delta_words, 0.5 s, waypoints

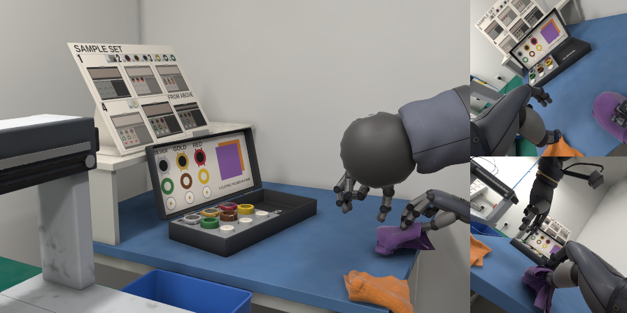R 372 362 1009, -72 64 28, -59 -77 24, 0, tips 15 38 126, 23 52 126, 6 51 127, -10 43 56, -22 42 51. L 259 307 952, -7 100 5, 79 9 -61, 57, tips 15 -11 124, 24 -82 125, 7 -82 125, -10 -40 66, -22 -39 59. Base. Camera 432, 0 20 98, 100 0 0

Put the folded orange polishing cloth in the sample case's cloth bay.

R right 5 up 36 away 34 tipnear 1 cw 4 tipright 1t502523492i498489496m499488494r500500500l501499500 L left 2 down 9 near 35 tipaway 13 cw 6 tipleft 13 open 1t500501500i500499500m500499500r500500500l500500500 B500500500
